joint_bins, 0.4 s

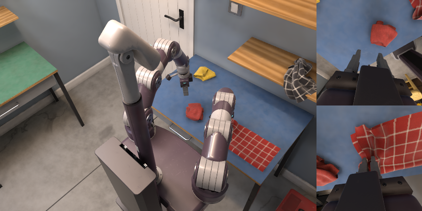R joints -29 79 6 55 -4 40 32, 522 53 811, 3 -4 -100, 0 -100 4, 13. L joints 19 47 21 79 7 33 -70, 504 323 921, 4 -6 -100, -71 -70 1, 50. Torso joints 788. Base. Camera -296 -404 2066, 40 51 -76, 71 -70 -9

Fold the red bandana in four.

131 119 131 137 130 124 124 17 128 128 128 128 128 128 128 135 128 128 128 128
